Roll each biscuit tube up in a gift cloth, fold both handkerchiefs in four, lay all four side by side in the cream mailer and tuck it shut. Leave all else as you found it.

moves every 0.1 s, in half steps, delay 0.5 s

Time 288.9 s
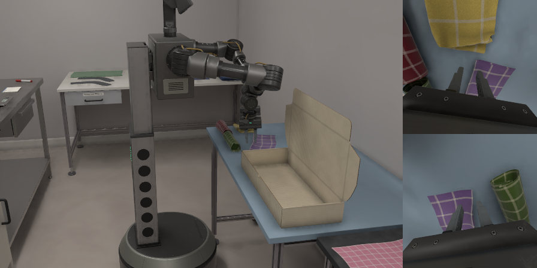C520 R560681733509599506401508508031e570586677 L565681783507599492599493492030e542579837

R534496514501468502504 L491498480497468503504e503506486
R533496516502468504500 L495498478496468502500e503504486
R533496516502466504503 L497496477498468501500
R532498514502466504500 L497496477496466502500
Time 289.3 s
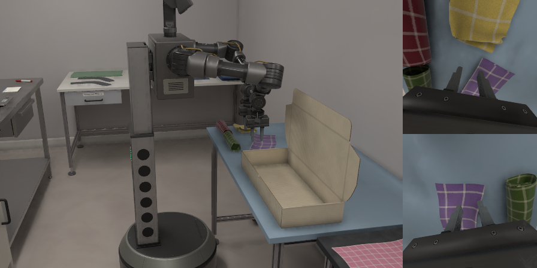C520 R569679735503599510401505484035e570582675 L562680779506600492599496516035e542580836

R529498516501468502500 L499496478496466502505
R527498517499468503500 L501498478496468502500
R526498519499468503504 L501498478498468501500
R524498520502466504500 L500500476498468501500
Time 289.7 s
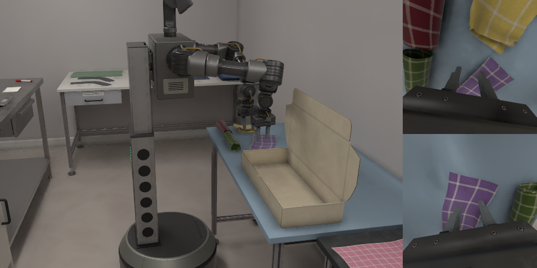C520 R575679738499599510406503465042e571581677 L561679776506599491593497535039e542581834

R520502520501468502500 L503502477497468499503
R515504520501468502500 L506506478497468499500
R511508521500468500504 L506508478497466499500
R511508521502468499500 L506508480499466498500
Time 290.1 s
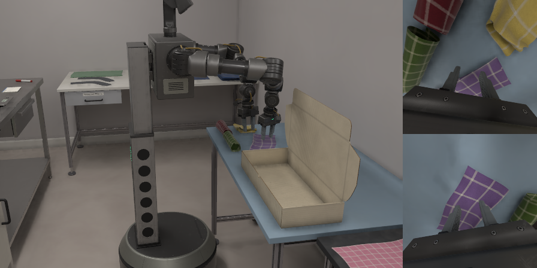C520 R581678741494599510417501444046e571579682 L561679771507599491583499556044e542583831

R511508521501468502500 L506508480498468496504
R509508520501466502500 L508508479498468496500e500508476
R507508521501466502503 L512508482499468498500
R506508519500468500500 L512508482499468498500
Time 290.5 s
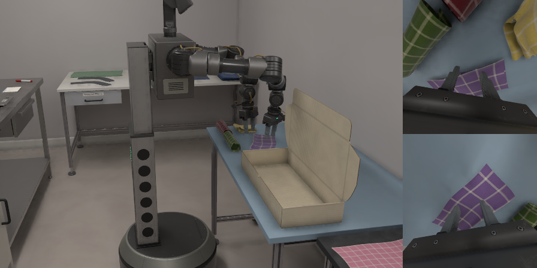C520 R585679745490599509432500426050e572579689 L561680767509599491568500574047e542586828

R503508518500468500500 L512508482499468498504
R503506516501468502500 L514508483498468496500
R502506514501470502503 L515506485498470496500
R500506511500476500500 L513506490499476498500
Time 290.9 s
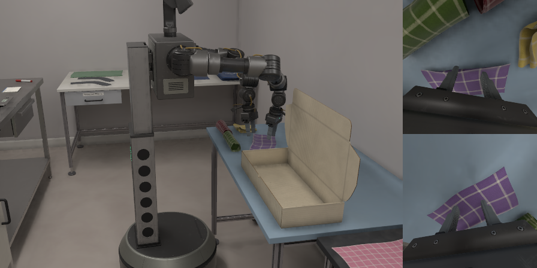C520 R587681749488599507451500413053e571579697 L563681763513599493549500587051e542589823

R501504506500484500500 L508504494500484500500
hold
hold
hold
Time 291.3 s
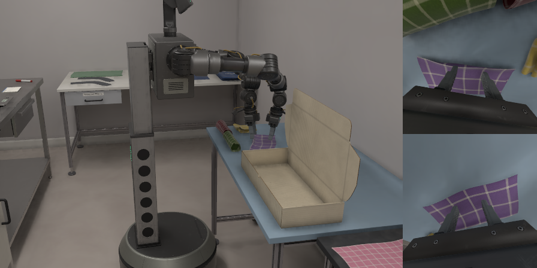C520 R588682753485599504475500403056e570579707 L566683759516599495525500597055e542592816

R500504500 L501502497
R500508500 L500506496499498498500
R499514498500498500500 L502510495
R500516496 L502514495500498500500
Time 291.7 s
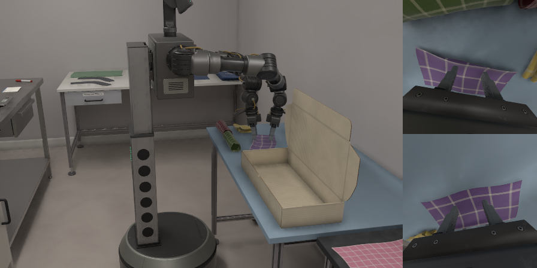C520 R588683754485599503482500402056e570579709 L567684758516599497518500598055e542593815

R500516496500496500500 L502514495
R502514495 L502514495500498500500
R501512497 L500512496
R500512500 L501512497500498500500
R500510500 L500510500
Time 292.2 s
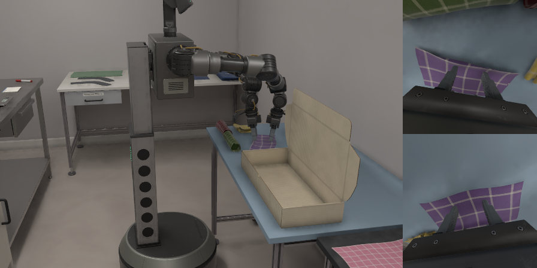C520 R588685754485599502482500402056e569581709 L568686757517599496517501598055e541595814

R500508500 L500508500
R500506500 L500506500
R498506501 L500506500
hold
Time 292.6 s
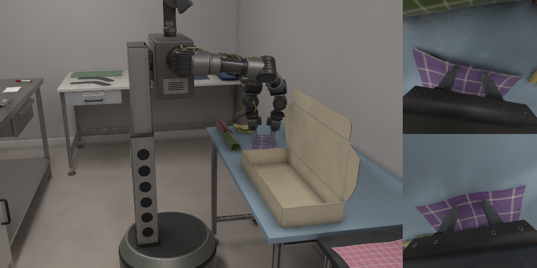C520 R588688753485599502484500401056e569583710 L568688756517599497516501599055e541596812

R500504500500500500496 L500504500502500499497
L501504502
R501502502500500500495 L502504504500500500495
L502504504500500500495
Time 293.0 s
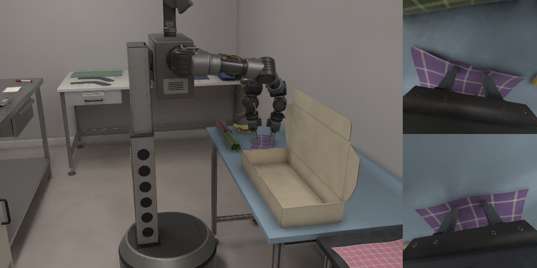C520 R588689753485599502484500401056e569584710 L568689756517599497516501599055e541597812

R500504504500500500496 L500502504500500500495
L500502504500500500497
R499502503500500500496 L502502504500500500495
R501502502 L502502504
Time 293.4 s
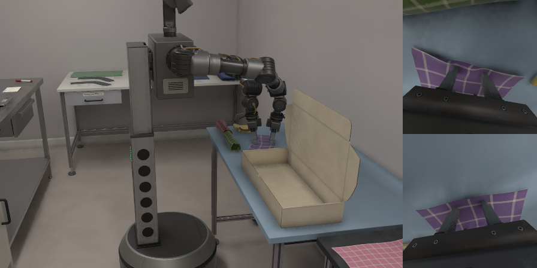C520 R588689753485599502484500401048e569584710 L568689756517598497516500599050e540597811

R502504504501500502496 L502502504500500500495
L502502506
R499502503500500500500
R499504503
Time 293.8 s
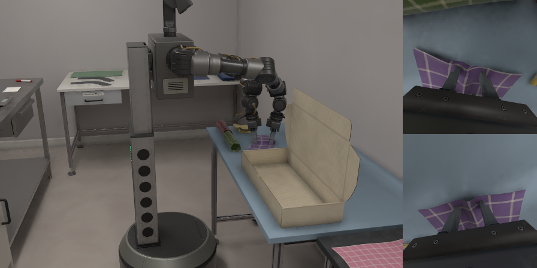C520 R588689754485599502484500401040e569584711 L568689757517598497516500599041e540597812

hold
hold
hold
R501504502500500500496 L500502504500500500496
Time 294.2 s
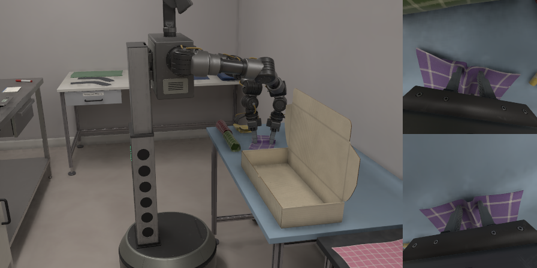C520 R589689754485599502484500401036e568584712 L568689757517598497516500599036e541597813

hold
R500502504500500500495 L502502506500500500495
R500502504500500500495 L502504504500500500495
L502502504
R501504502501500502495 L500502504500500500495
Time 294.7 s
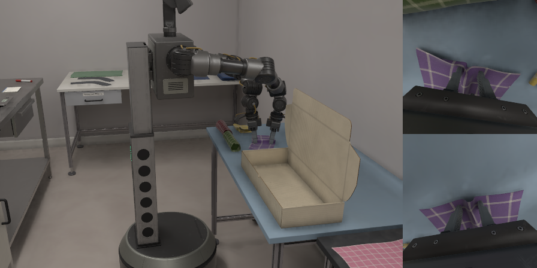C520 R589689755485599502484500401036e568584712 L568689757517598497516500599036e541597813

hold
R500502504500500500495 L502504504500500500495
L502504504
R500504504500500500495 L502504504501500502495
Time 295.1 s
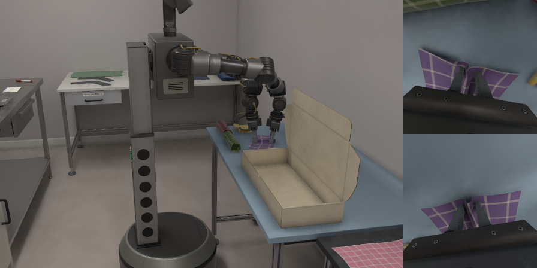C520 R589689755485599502484500401027e568585712 L568689758517598497516500599027e541597813

L502504504
R502504504500500500497 L502504504500500500496
hold
R502502504500500500497 L500504504500500500497
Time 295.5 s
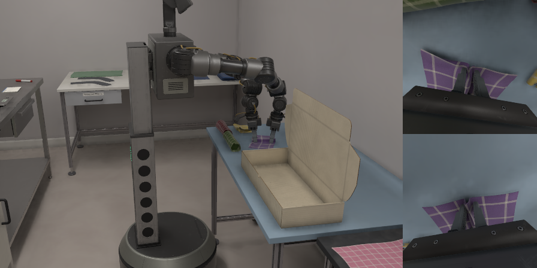C520 R589689756485599502484500401017e568585713 L568689759517598497516500599017e541597814

L500504504
R501504502500500500497 L500504504
R501504502 L501504506e503494501
R502504504
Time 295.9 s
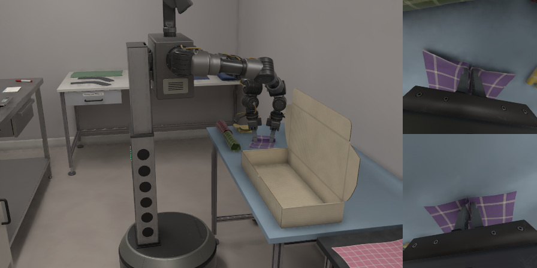C520 R589689756485599502484500401008e568585714 L569689759517598497516500599008e541597814

R502504504501500502505
hold
hold
hold
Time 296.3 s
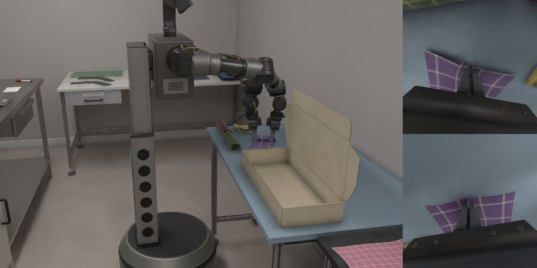C520 R589689757485599502484500401003e568585714 L569689759517598497516500599006e541597815

hold
hold
R500496500 L499498503
R500490500 L499492503
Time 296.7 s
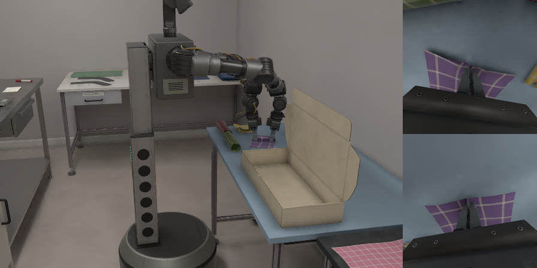C520 R589689757485599503484500401003e568585715 L569689760517598497516500599005e541596815

R502478499 L501482502
R500468500 L500472500500502500505
R501460497499502498500 L500462500500502500505
R499456498500504500500 L498456501500504500500
R499450498500508500500 L499450503500508500500
R500444496500512500500 L502444504500512500500
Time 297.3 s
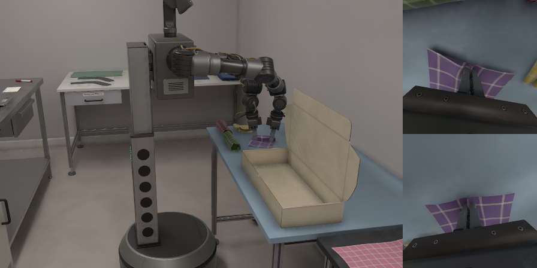C520 R589688757484599503484500401003e568584714 L569688760517599497516500599003e541595815

R500442496500514500500 L502444504501514502500
R499444494500514500500 L502444506501516502500
R504452494500518500500 L508452508502518499500
R508462494503524501500 L514462511502522499500e504462509
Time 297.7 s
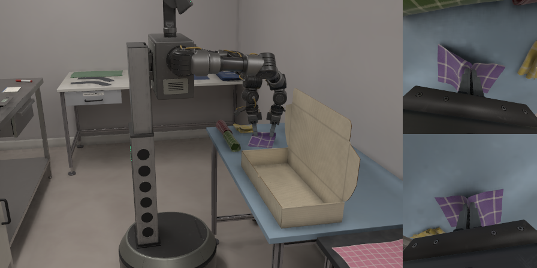C520 R589679757485599503481500402003e569577710 L569679761517598497519500598003e542590818

R515472495504528500500 L521472513504528498500
R517480493504530498500 L525478513504530500500
R518482492504530498500 L528482514506532498500
R519482494506532498500 L530482513506532498500
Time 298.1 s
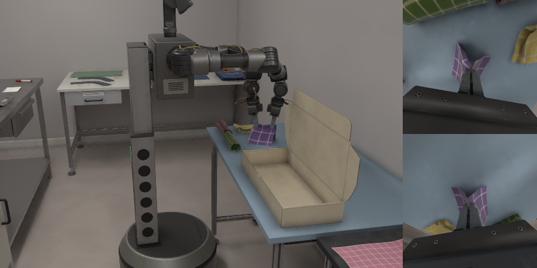C520 R589669756486599505472500404003e570572706 L569669761517598495528500596003e543584820

R517484495506532498500 L530484513505532496500
R515486494505532496500 L530486513505532496500
R515490494505532496500 L530490513505532496500
R514494496507532495500 L530494513507532495500
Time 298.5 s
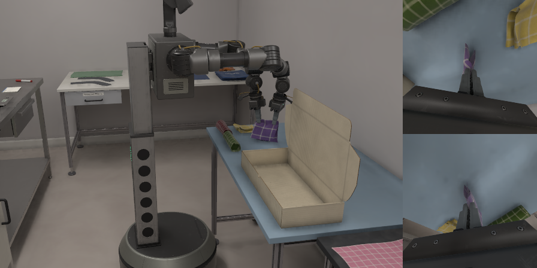C520 R592663755488599510452503412003e571569699 L575663764517598495548497587003e544576822

R514500496508532492500 L529500511506530493500
R514500496508532492500 L528500510506530493500
R512502497506530493500 L529502511506530493500
R512502497506530493500 L531500511505532491500
